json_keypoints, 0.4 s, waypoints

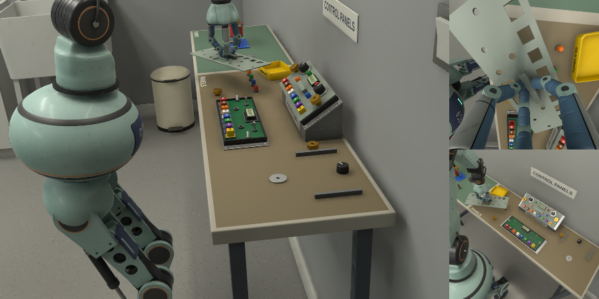R 330 229 94, 0 0 -100, 90 -43 0, 5, tips 0 -5 146, 15 11 146, -6 3 145. Base. Camera 231 -1361 542, 4 90 -43, 99 -8 -7
{"arm": {"points": [330.9, 229.4, 213.7, 319.3, 234.8, 93.8, 341.6, 224.0, 93.7], "thumb": [0.0, -5.4, 145.8], "index": [15.5, 11.5, 146.1], "middle": [-5.6, 3.3, 145.5]}, "base": [0.0, 0.0, 0.000]}

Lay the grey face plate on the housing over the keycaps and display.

{"arm": {"points": [333.2, 166.9, 214.7, 315.0, 164.8, 94.8, 349.9, 166.8, 94.6], "thumb": [0.0, 13.7, 133.5], "index": [-10.1, -5.5, 128.6], "middle": [18.5, -10.3, 126.0]}, "base": [-0.1, 0.1, 0.000]}
